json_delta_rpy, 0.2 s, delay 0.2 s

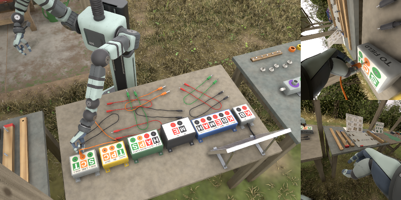R 351 -370 253, 6 54 -84, 99 -11 0, 14, tips 12 21 105, 13 58 105, 5 36 63, -9 34 56. L 714 241 103, 54 51 -67, -68 73 0, 1, tips 13 -29 104, 13 -49 105, 6 -38 53, -9 -36 47. Base. Camera 993 780 1238, -53 -25 -81, -43 90 0

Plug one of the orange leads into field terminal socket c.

{"left": {"position": {"x": -0.3, "y": 0.6, "z": -2.1}, "rotation": {"roll": -0.9, "pitch": -1.1, "yaw": 0.0}, "grip": 0.00}}
